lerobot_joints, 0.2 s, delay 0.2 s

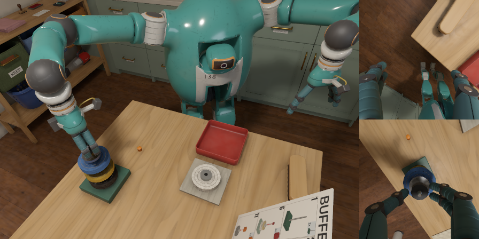R joints 102 92 -88 81 -73 94 162, 449 -496 188, 0 1 -100, 89 46 0, 41, tips 0 -30 145, 12 29 146, -12 29 146. L joints 89 64 -61 104 -82 99 -29, 445 198 151, 1 0 -100, 0 -100 0, 126, tips 0 75 145, 12 -74 147, -12 -74 147. Torso joints 483. Base. Camera 919 -295 690, -70 10 -71, 21 97 -8
{"right_j1.pos": 101.6, "right_j2.pos": 92.2, "right_j3.pos": -87.5, "right_j4.pos": 80.8, "right_j5.pos": -72.7, "right_j6.pos": 93.7, "right_j7.pos": 162.4, "right_grip.pos": 33, "right_thumb_x.pos": 0.0, "right_thumb_y.pos": -29.7, "right_thumb_z.pos": 145.3, "right_index_x.pos": 11.5, "right_index_y.pos": 28.8, "right_index_z.pos": 146.2, "right_middle_x.pos": -11.5, "right_middle_y.pos": 28.8, "right_middle_z.pos": 146.1, "left_j1.pos": 89.0, "left_j2.pos": 63.8, "left_j3.pos": -60.6, "left_j4.pos": 104.5, "left_j5.pos": -81.6, "left_j6.pos": 98.9, "left_j7.pos": -28.9, "left_grip.pos": 100, "left_thumb_x.pos": 0.0, "left_thumb_y.pos": 75.1, "left_thumb_z.pos": 145.4, "left_index_x.pos": 11.5, "left_index_y.pos": -74.1, "left_index_z.pos": 146.5, "left_middle_x.pos": -11.5, "left_middle_y.pos": -74.1, "left_middle_z.pos": 146.5, "t1.pos": 482.9, "forward.pos": 0.0, "left.pos": 0.0, "turn_left.pos": 0.0}

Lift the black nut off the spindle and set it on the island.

{"right_j1.pos": 101.3, "right_j2.pos": 92.4, "right_j3.pos": -87.3, "right_j4.pos": 80.9, "right_j5.pos": -72.7, "right_j6.pos": 93.8, "right_j7.pos": 159.2, "right_grip.pos": 17, "right_thumb_x.pos": 0.0, "right_thumb_y.pos": -17.7, "right_thumb_z.pos": 145.3, "right_index_x.pos": 11.5, "right_index_y.pos": 17.8, "right_index_z.pos": 146.2, "right_middle_x.pos": -11.5, "right_middle_y.pos": 17.8, "right_middle_z.pos": 146.1, "left_j1.pos": 89.0, "left_j2.pos": 63.8, "left_j3.pos": -60.6, "left_j4.pos": 104.5, "left_j5.pos": -81.6, "left_j6.pos": 98.9, "left_j7.pos": -28.9, "left_grip.pos": 100, "left_thumb_x.pos": 0.0, "left_thumb_y.pos": 75.2, "left_thumb_z.pos": 145.4, "left_index_x.pos": 11.5, "left_index_y.pos": -74.1, "left_index_z.pos": 146.5, "left_middle_x.pos": -11.5, "left_middle_y.pos": -74.1, "left_middle_z.pos": 146.5, "t1.pos": 482.9, "forward.pos": 0.1, "left.pos": -0.1, "turn_left.pos": 0.0}
